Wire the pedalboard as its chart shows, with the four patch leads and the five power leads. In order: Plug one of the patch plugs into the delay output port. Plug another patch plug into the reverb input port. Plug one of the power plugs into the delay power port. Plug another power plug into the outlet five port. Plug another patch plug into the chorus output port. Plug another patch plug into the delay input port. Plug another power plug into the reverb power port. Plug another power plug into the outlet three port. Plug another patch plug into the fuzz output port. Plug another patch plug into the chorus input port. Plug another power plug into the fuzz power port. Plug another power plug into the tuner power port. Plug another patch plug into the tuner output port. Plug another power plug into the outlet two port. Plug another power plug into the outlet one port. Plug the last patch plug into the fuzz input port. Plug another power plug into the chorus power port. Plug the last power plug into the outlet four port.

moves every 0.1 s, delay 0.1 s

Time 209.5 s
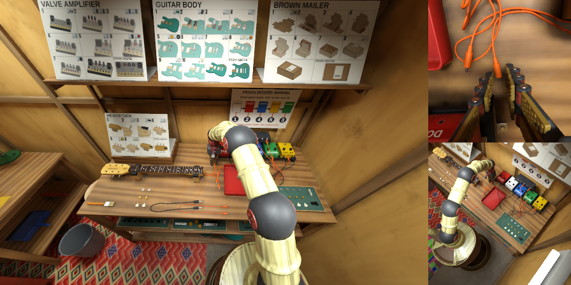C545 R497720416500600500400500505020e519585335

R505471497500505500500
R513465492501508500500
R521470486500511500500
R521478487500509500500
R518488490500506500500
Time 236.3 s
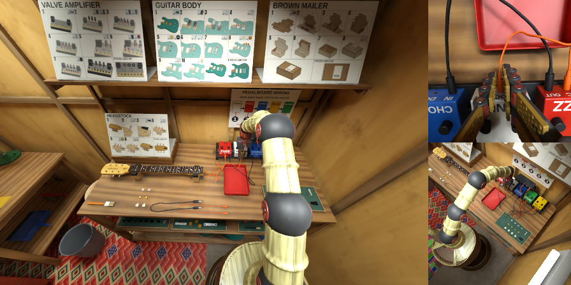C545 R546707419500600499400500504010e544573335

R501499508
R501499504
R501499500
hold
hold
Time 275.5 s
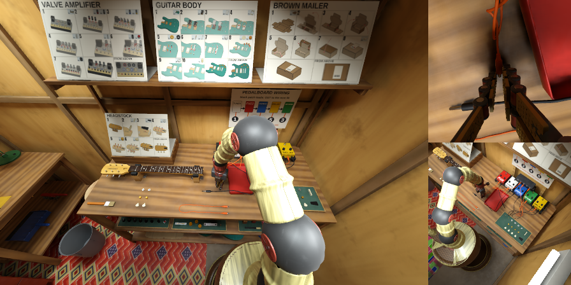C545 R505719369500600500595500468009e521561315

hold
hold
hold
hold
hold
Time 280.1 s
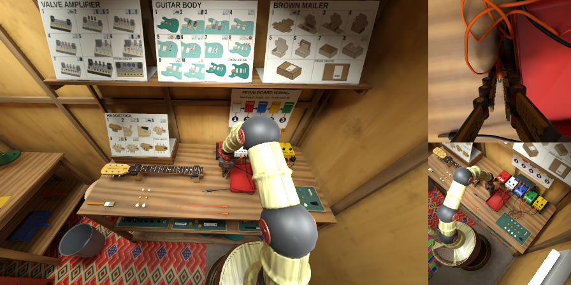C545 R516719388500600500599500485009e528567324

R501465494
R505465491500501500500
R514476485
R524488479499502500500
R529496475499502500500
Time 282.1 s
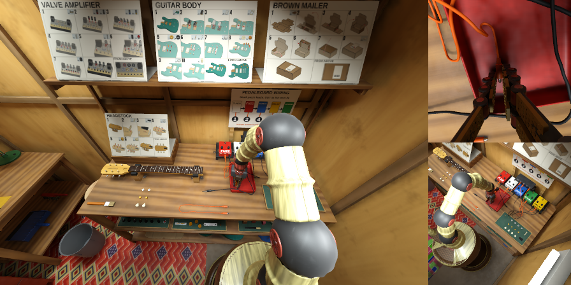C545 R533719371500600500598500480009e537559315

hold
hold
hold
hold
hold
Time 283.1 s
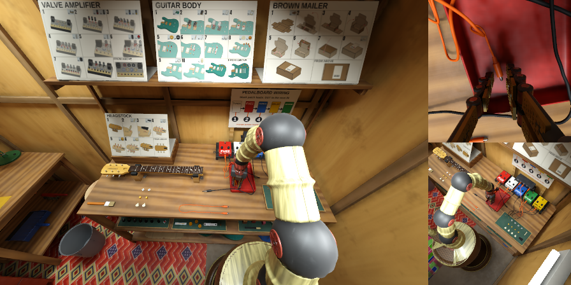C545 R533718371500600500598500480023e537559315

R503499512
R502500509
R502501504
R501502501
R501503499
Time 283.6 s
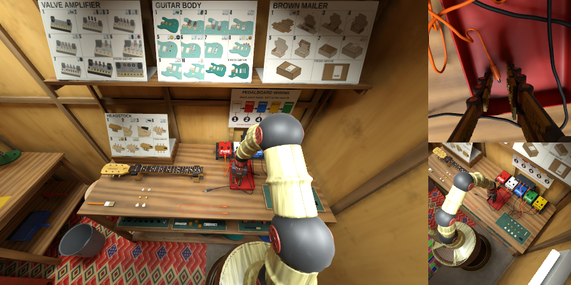C545 R534718376500600500598500480024e537561318

R501503499500500500500
hold
hold
R501499499500500500503
R500496499
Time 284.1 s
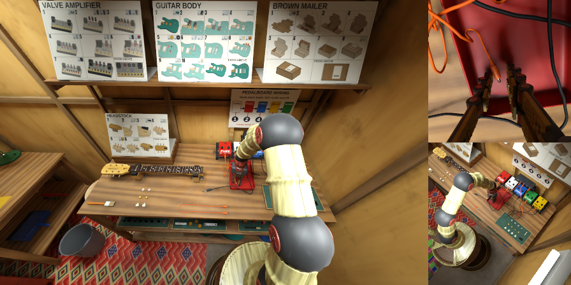C545 R534719376500600500598500480024e537561318

R497495500501498500500
R495496500501496500500
R496498505500495500500
R499498511500495500500
R502499513500497500500
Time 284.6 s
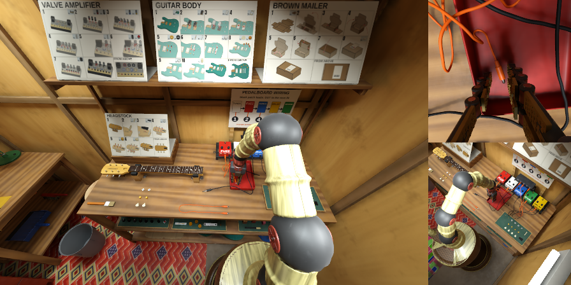C545 R532718378500600500599500486027e536561318

R503499510
R502500505
R501502501
hold
hold
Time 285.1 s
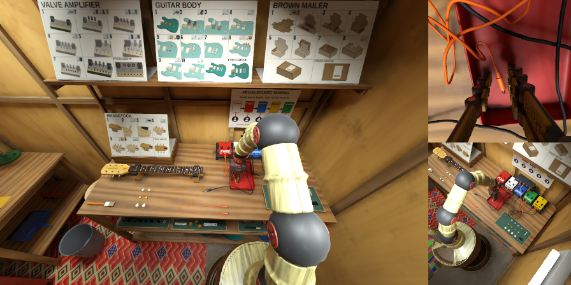C545 R533718382500600500599500488026e537563320

R500500499500500500474
hold
hold
hold
hold
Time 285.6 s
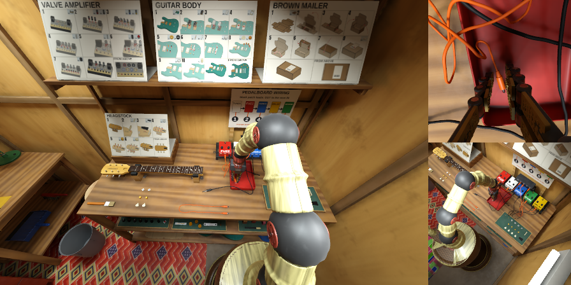C545 R532719382500600500599500488020e537563320

hold
hold
hold
hold
hold
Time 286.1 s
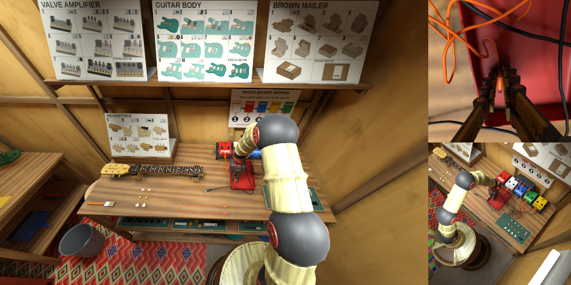C545 R532719381500600500599500488009e536563320

R501499500
R500500499
R497501496
R493501493
R489501489
R487501487
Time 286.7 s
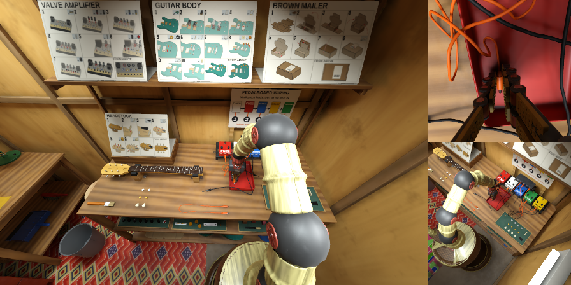C545 R531719381500600500599500488009e535563320

R487501486
R487501486
R489501487
R491501490
R496501494
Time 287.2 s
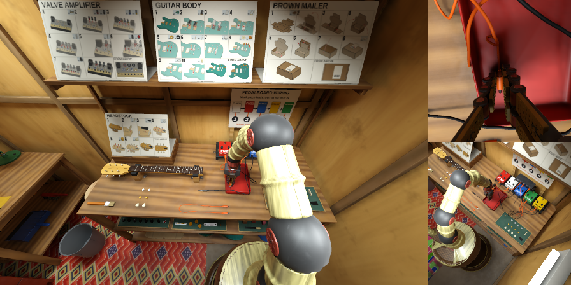C545 R523719375500600500599500488009e532561317

hold
R501501497
hold
R501498497
R501485498
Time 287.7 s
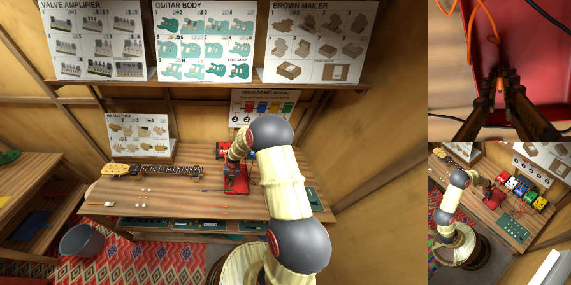C545 R522719374500600500599500488009e531561317

R502468500500502500500
R503456502500511500500
R504454503500522500500
R505458506500533500500
R507464508499539500500
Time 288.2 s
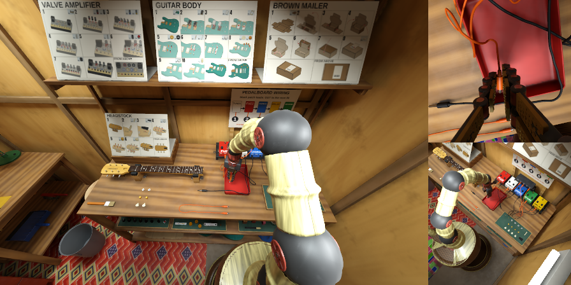C545 R523700375500600501594500465009e533552307

R509470511499542500500
R512475512500542500500
R514479513500542500500
R515481513500542500500
R515483514500541500500
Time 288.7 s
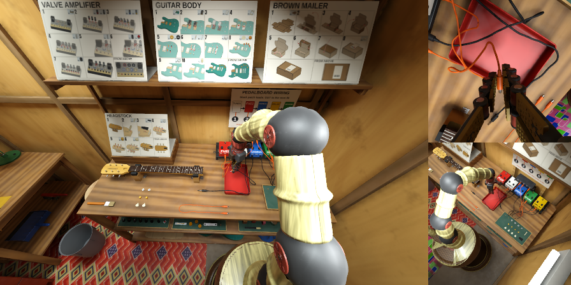C545 R529686381500600500541500409009e536547302

R516486514500541500500
R517488515500542500500
R516488515501542499500
R517488516501541499500
R517489516500541500500
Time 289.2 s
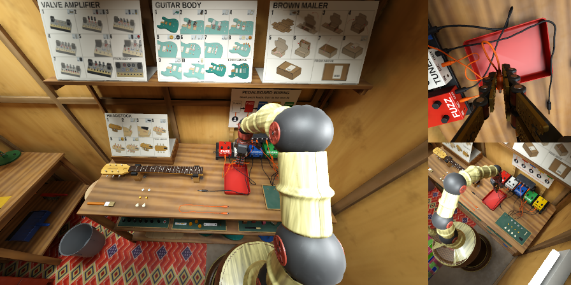C545 R537680390501600500463500407009e539547304

R518490517500542500500
R518490519500542500500
R519492520500542500500
R521493523501541499500
R522497529501540499500
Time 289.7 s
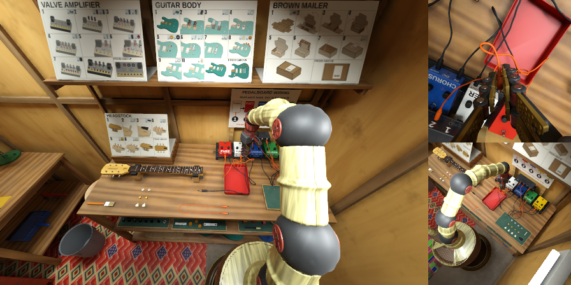C545 R547675401500600499408500461009e543550310

R522500534501537500500
R519506539500523500500
R514510542
R509512537
R504510528
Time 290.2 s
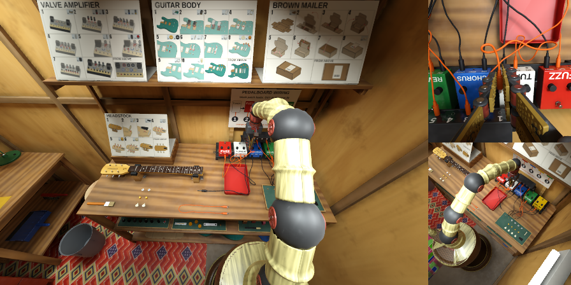C545 R557679421500600498400500503009e548562325

R501506518
R500503511
R500501507
R500500505
R500500502501500500500
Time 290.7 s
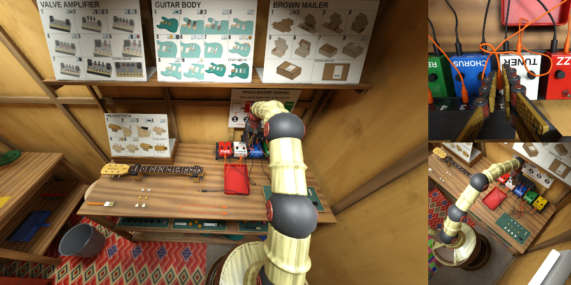C545 R558682430500600499400500503009e549571332

hold
hold
hold
hold
hold
R498498498
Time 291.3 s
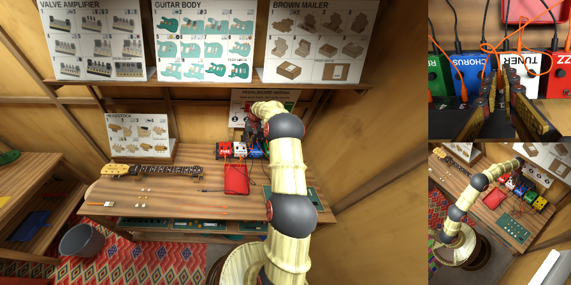C545 R558683430500600500400500503009e549571333

R498498498
hold
hold
R501503503
R501508507
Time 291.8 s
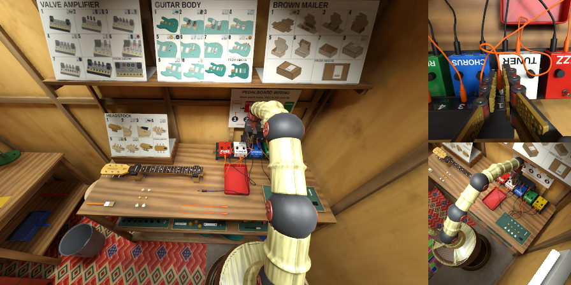C545 R557683430500600500400500503009e549571333

R500507509
R500502508
R500498506
R500498504
R500498504
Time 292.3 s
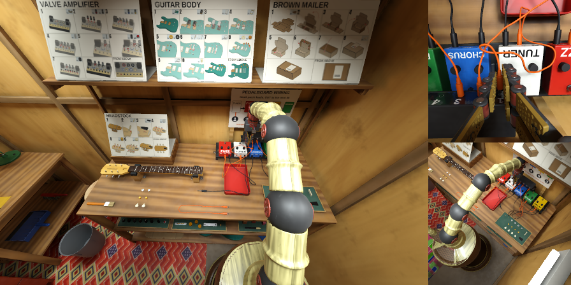C545 R558685435500600499400500503009e549576336

R500498504
hold
hold
R501499501
hold
hold
R500499501
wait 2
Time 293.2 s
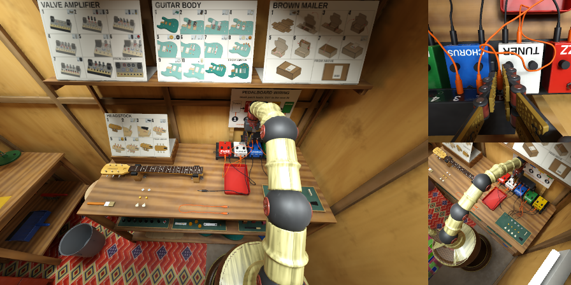C545 R558685436500600499400500503009e549578338

R501499504
R501499507
hold
hold
hold
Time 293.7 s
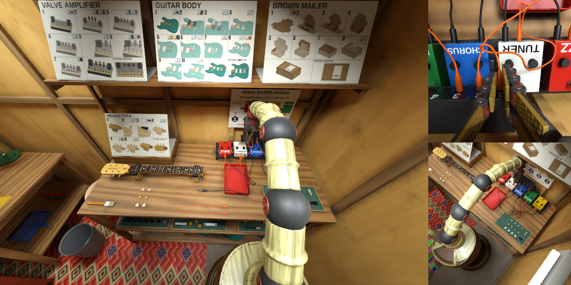C545 R558685438500600499400500503009e549579340

hold
R500499503501500500510
R500499503501500500506
hold
hold
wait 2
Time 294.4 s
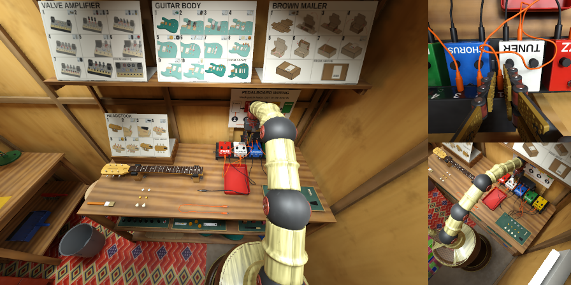C545 R558685438500600500400500503015e549579340

hold
hold
R499500499500501500500
R499500495501502500500
hold
hold
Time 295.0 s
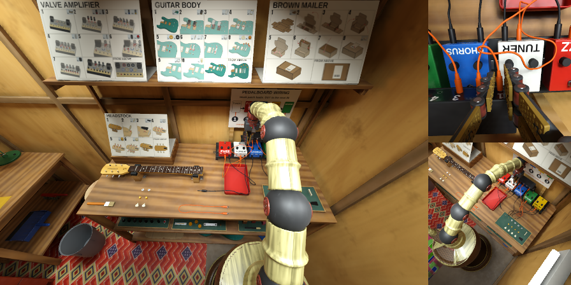C545 R558686437500600500400500505015e549578338

R500496496
hold
R500498498500500500485
hold
hold
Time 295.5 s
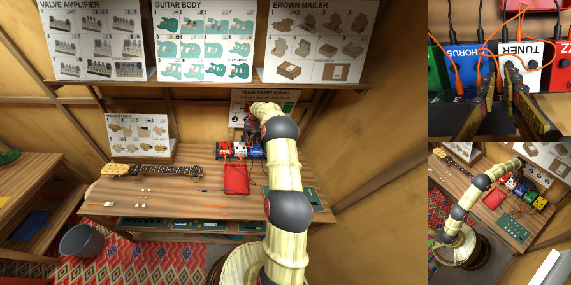C545 R558686436500600500400500505015e549577337

hold
hold
hold
hold
hold
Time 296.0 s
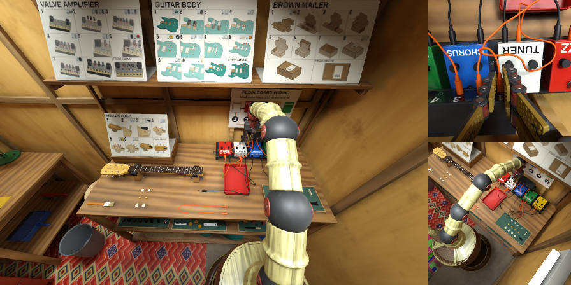C545 R558686436500600500400500504010e549577337

hold
hold
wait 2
R501498500
R501498502
R501498505
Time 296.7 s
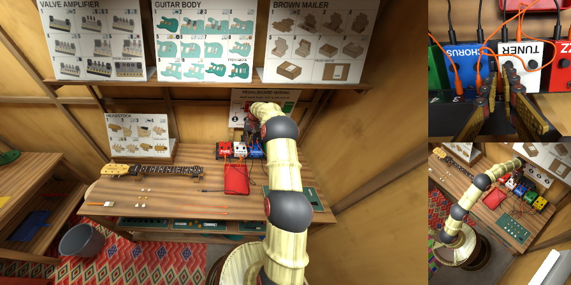C545 R558686436500600500400500504009e549577337

R501498508
R501498508
R501498506
R501498503
R501498499
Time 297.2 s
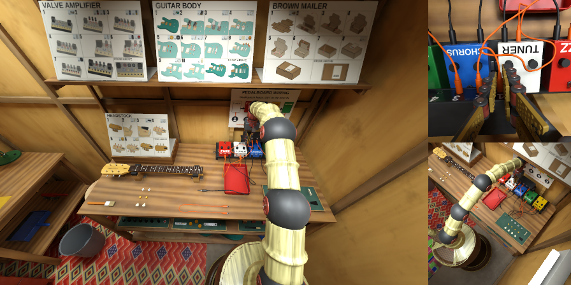C545 R558686438500600499400500504009e549580341

R501498498
hold
hold
R501498498500500500510
R501498498500500500509
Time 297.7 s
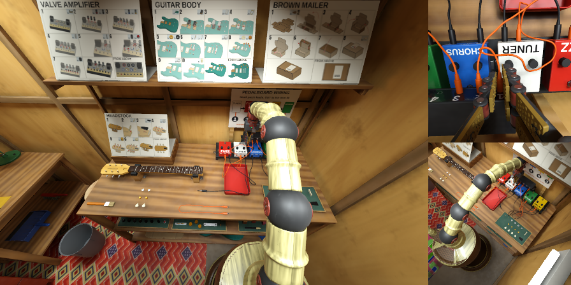C545 R558686437500600500400500504009e549577338

hold
hold
hold
R499498499
hold
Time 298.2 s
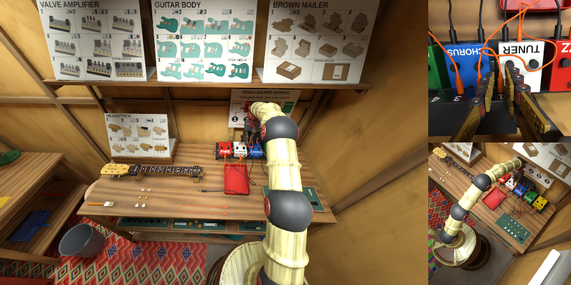C545 R558686436500600500400500504018e549577337

hold
hold
R500482496
R497467491500499500500
R483467477501494500500
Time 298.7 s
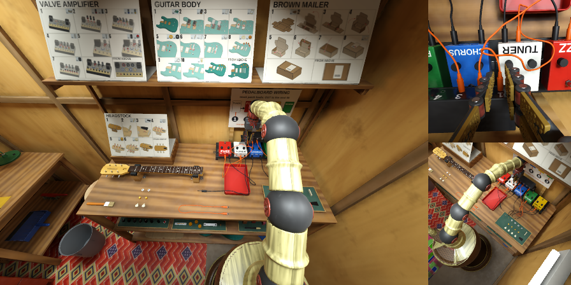C545 R558684436500600500400500504018e549576336

R468480461500487500500
R457490455500481499500
R453497456499476499500
R452501457499472500500
R453502458499469500500
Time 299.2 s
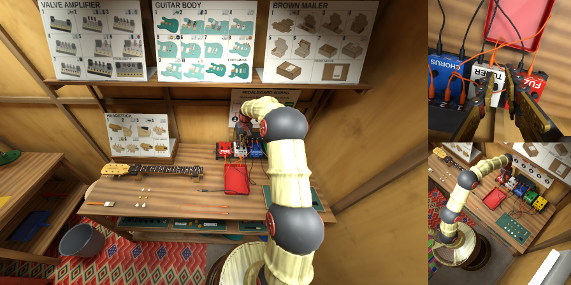C545 R538674416501600501404501472018e541559322

R454501457499467500500
R454502456499466501500
R454502456499466501500
R454503457499467500500
R454505458499468500500
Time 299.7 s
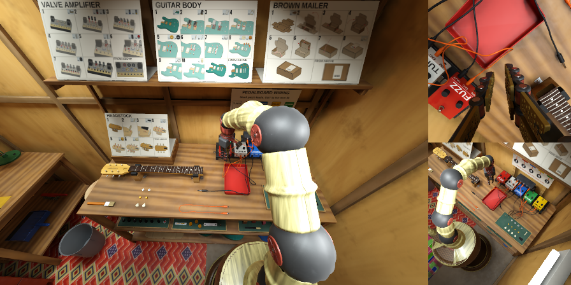C545 R512676393501600501439501421018e530549306

R455509458498469501500
R455514459499472501500
R457518460499476501500
R463518465499481501500
R471517473499487501500
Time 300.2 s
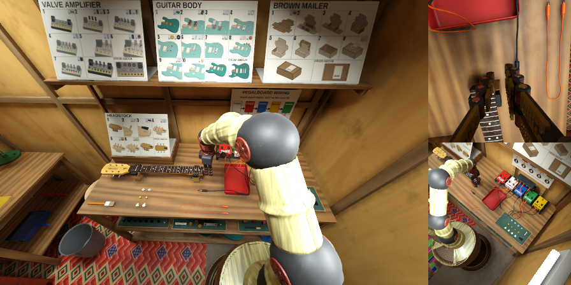C545 R487684372501600501487501401018e521547297

R481514481
R488510488500499501500
R493506492500500501500
R496503494
hold
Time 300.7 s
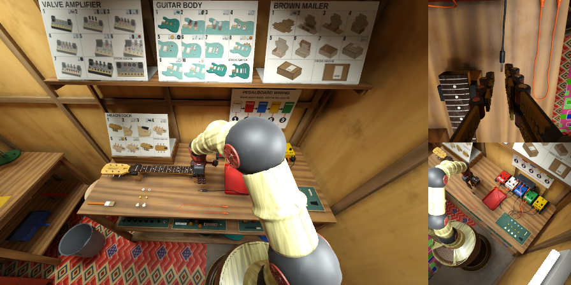C545 R479690364501600500495500400018e515548296

hold
R501498499
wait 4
R502498500
hold
hold
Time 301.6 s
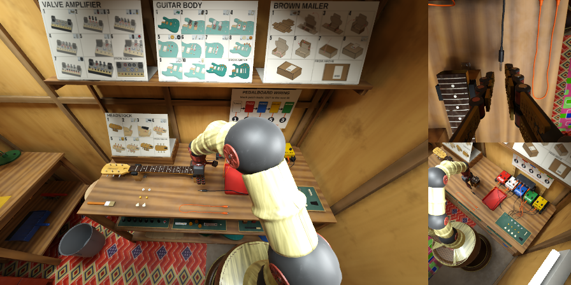C545 R478690363500600500495500400018e515548296

hold
R507517497500502500510
R512536496500505500500
R514548495500506500500
R513549497500505500500
R509541497
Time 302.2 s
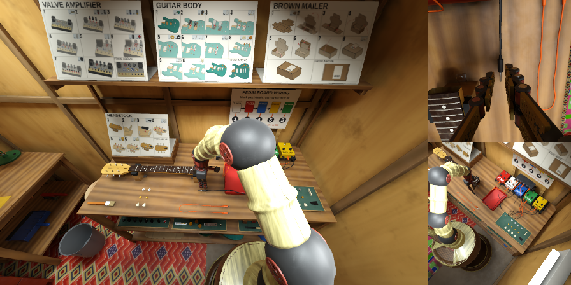C545 R482704363500600500490500401018e513554302

R504528498
R502517498
R501510499
R501504499
hold
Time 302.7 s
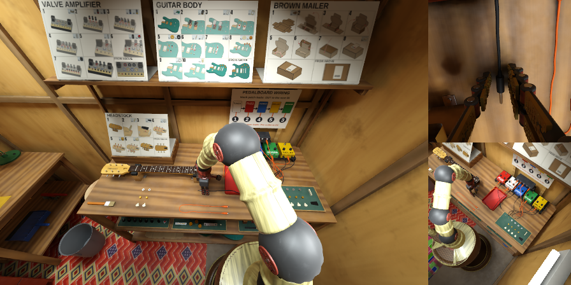C545 R484719362501600499487500401028e510562310

hold
R501501499500500500490
R501501499500500500490
R501501499501500500490
Re494500510
R501501500500500500477
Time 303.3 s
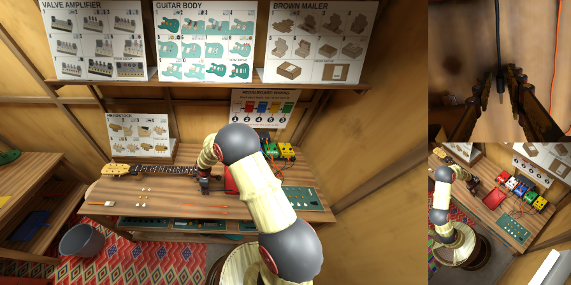C545 R484719362500600500488500401023e510562310

hold
hold
hold
hold
R501500498
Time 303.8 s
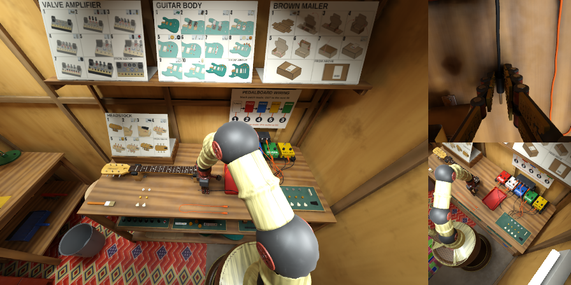C545 R484720362500600500488500401013e510562311

hold
hold
hold
hold
hold
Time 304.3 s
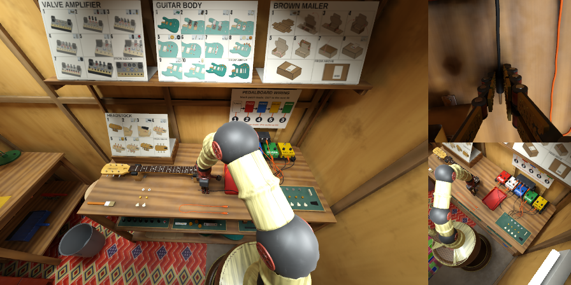C545 R484720362500600500488500401012e510562311

hold
R504484499500501500500
R508467499500502500500
R515451499500505501500
R522444499500508501500
R525440501500510502500
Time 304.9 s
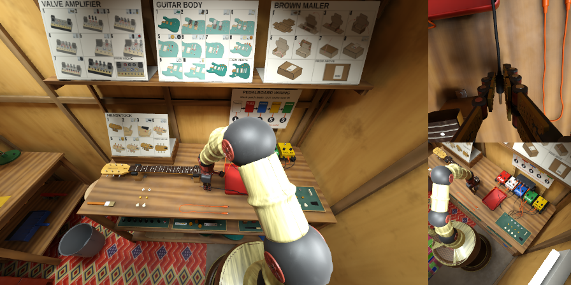C545 R487708361499600501484500401012e515554303

R527442503500511502500
R529445507500519502500
R532450512500528501500
R536465525500535501500
R535484536501539502500
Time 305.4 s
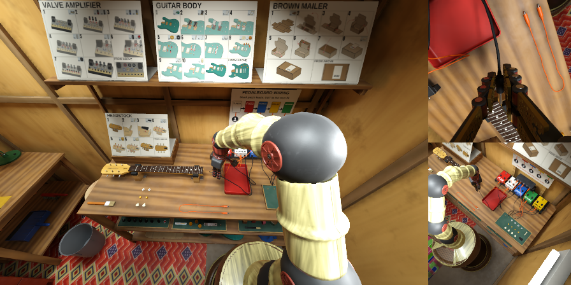C545 R503676367495600504448501415012e529540287

R520511543502541502500
R502530544503541501500
R487541540503536500500
R480543536504530500500
R484542535504527501500
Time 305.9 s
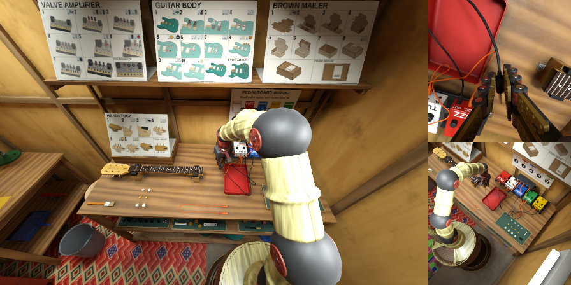C545 R507688388498600509405500470012e528548302

R494538536503524501500
R506527531503518501500
R513516524502511501500
R513506515502505500500
R510503509501502500500
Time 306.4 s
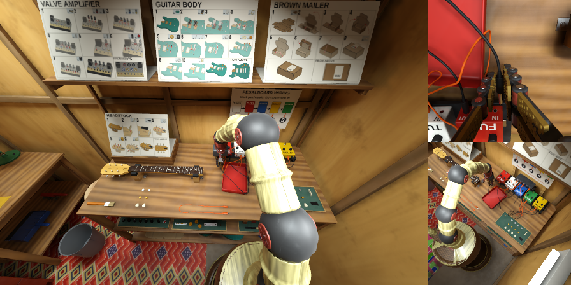C545 R507704404500599512400500503012e525562319

R506501505501501500500
R504500504
R503499502
R502499500
hold
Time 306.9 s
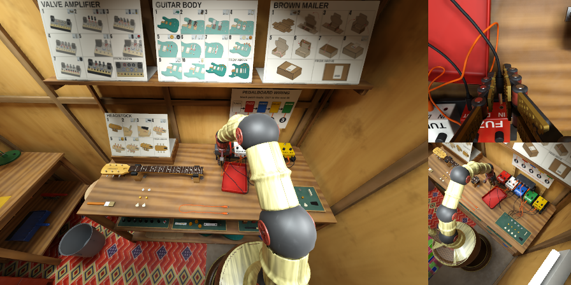C545 R510705407501599513400500504012e526564322

hold
R501502502
R501506506
R501506508
R501502509501500500500
R501499507
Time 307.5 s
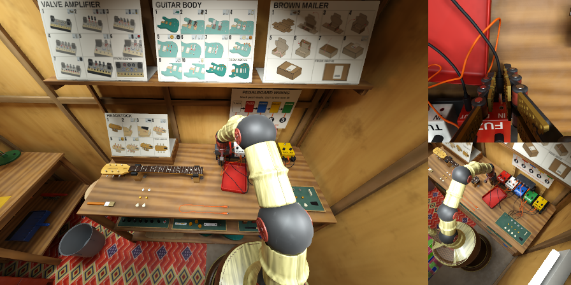C545 R510708410501599513400500504012e525566324

R501497505
R501497505
R501498506
R501499504
hold
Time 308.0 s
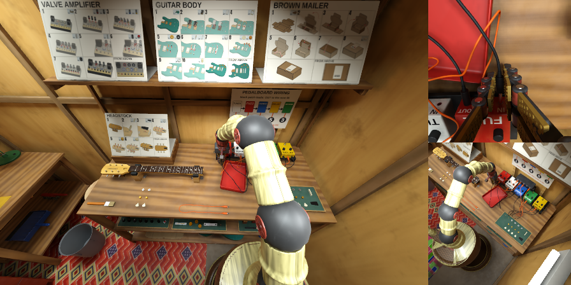C545 R510708413501599513400500504012e525568326

hold
hold
R501498504
R501498508
R502498511
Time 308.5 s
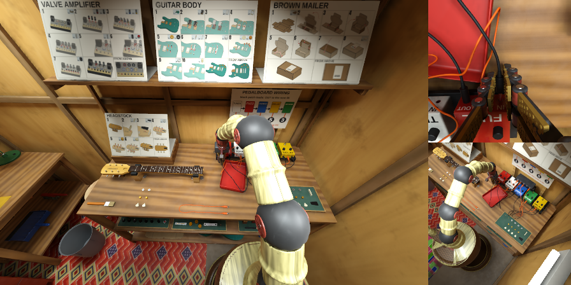C545 R510708415501599513400500504012e525569327

R502498513
R502498512
R501498512
R501498514
R501498514
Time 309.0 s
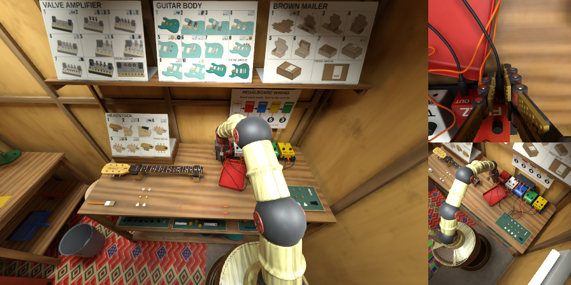C545 R510708420501599512400501504012e525572331

hold
hold
R501498503
R501498498
R501498497
